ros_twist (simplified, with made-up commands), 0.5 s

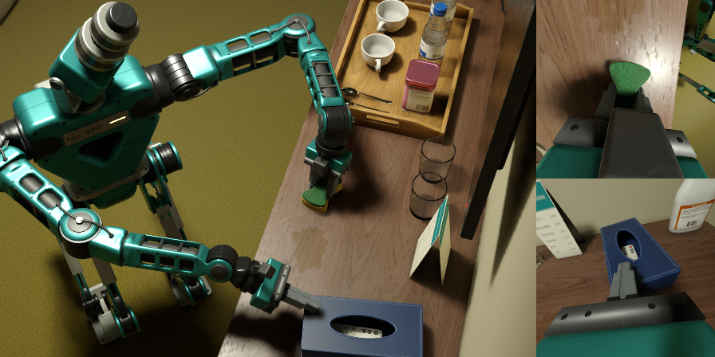R 659 241 81, 66 66 -37, 71 -71 0, 0. L 381 424 26, 11 -18 -98, -86 -50 0, 34. Camera 1292 -149 1573, -53 25 -81, 46 89 -3

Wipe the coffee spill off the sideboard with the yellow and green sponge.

right_twist: {linear: {x: 0.000, y: -0.001, z: 0.045}, angular: {x: 0.00, y: 0.00, z: 0.00}}
right_gripper: {position: 0.000}
left_twist: {linear: {x: 0.000, y: -0.001, z: 0.003}, angular: {x: 0.00, y: 0.01, z: 0.00}}
left_gripper: {position: 0.082}
